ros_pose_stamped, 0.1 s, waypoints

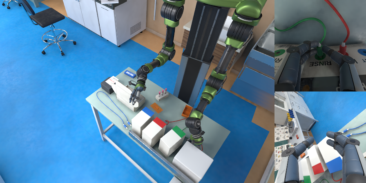R 595 -220 1154, 78 0 -63, -50 -61 -62, 30, tips 0 -24 145, 12 24 147, -12 23 147. L 568 258 916, 3 -2 -100, 39 92 0, 7, tips 0 12 143, 12 -12 146, -12 -13 146. Base. Camera 1250 205 2206, -55 -33 -77, -51 86 0
right_pose: {position: {x: 0.5949, y: -0.2205, z: 1.1544}, orientation: {x: -0.808, y: 0.401, z: -0.387, w: 0.192}}
right_gripper: {position: 0.0300}
right_thumb: {thumb_x: 0.0000, thumb_y: -0.0237, thumb_z: 0.1452}
right_index: {index_x: 0.0115, index_y: 0.0236, index_z: 0.1466}
right_middle: {middle_x: -0.0115, middle_y: 0.0232, middle_z: 0.1466}
left_pose: {position: {x: 0.5684, y: 0.2575, z: 0.9164}, orientation: {x: 0.199, y: 0.980, z: -0.006, w: 0.017}}
left_gripper: {position: 0.0071}
left_thumb: {thumb_x: 0.0000, thumb_y: 0.0117, thumb_z: 0.1428}
left_index: {index_x: 0.0115, index_y: -0.0120, index_z: 0.1455}
left_middle: {middle_x: -0.0115, middle_y: -0.0129, middle_z: 0.1460}
base: {forward: 0.0000, left: 0.0000, turn_left: 0.000}

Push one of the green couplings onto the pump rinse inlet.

right_pose: {position: {x: 0.5969, y: -0.2209, z: 1.1531}, orientation: {x: -0.808, y: 0.401, z: -0.386, w: 0.192}}
right_gripper: {position: 0.0313}
right_thumb: {thumb_x: 0.0000, thumb_y: -0.0235, thumb_z: 0.1452}
right_index: {index_x: 0.0115, index_y: 0.0236, index_z: 0.1465}
right_middle: {middle_x: -0.0115, middle_y: 0.0233, middle_z: 0.1466}
left_pose: {position: {x: 0.5817, y: 0.2542, z: 0.9191}, orientation: {x: 0.201, y: 0.979, z: -0.007, w: 0.026}}
left_gripper: {position: 0.0000}
left_thumb: {thumb_x: 0.0000, thumb_y: -0.0102, thumb_z: 0.1314}
left_index: {index_x: 0.0115, index_y: 0.0063, index_z: 0.1372}
left_middle: {middle_x: -0.0115, middle_y: 0.0069, middle_z: 0.1367}
base: {forward: 0.0003, left: -0.0001, turn_left: -0.001}
